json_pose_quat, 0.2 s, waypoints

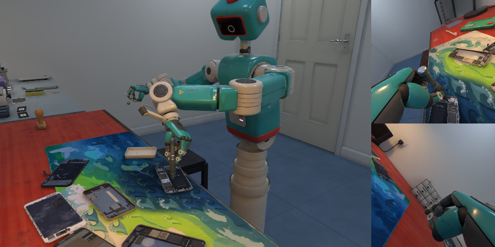R 409 -220 864, 67 3 -74, 74 4 67, 0, tips 14 29 53, 12 32 82, 4 29 49, -6 27 43, -15 25 40. L 475 223 834, 40 21 -89, 39 -92 -4, 4, tips 9 -22 82, 10 -42 83, 4 -29 43, -6 -27 38, -14 -27 34. Camera 745 728 1108, -49 -81 -31, -85 52 -1
{"right": {"position": [0.409, -0.220, 0.864], "rotation": [0.248, 0.643, 0.676, 0.261], "gripper": 0.000, "thumb": [0.014, 0.029, 0.053], "index": [0.012, 0.032, 0.082], "middle": [0.004, 0.029, 0.049], "ring": [-0.006, 0.027, 0.043], "little": [-0.015, 0.025, 0.040]}, "left": {"position": [0.475, 0.223, 0.834], "rotation": [0.065, -0.954, -0.192, -0.222], "gripper": 0.004, "thumb": [0.009, -0.022, 0.082], "index": [0.010, -0.042, 0.083], "middle": [0.004, -0.029, 0.043], "ring": [-0.006, -0.027, 0.038], "little": [-0.014, -0.027, 0.034]}}

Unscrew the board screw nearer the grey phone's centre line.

{"right": {"index": [0.012, 0.031, 0.082], "little": [-0.014, 0.026, 0.040]}, "left": {"rotation": [0.065, -0.954, -0.190, -0.222], "gripper": 0.000, "thumb": [0.010, -0.033, 0.079], "index": [0.012, -0.031, 0.080], "little": [-0.013, -0.027, 0.034]}}
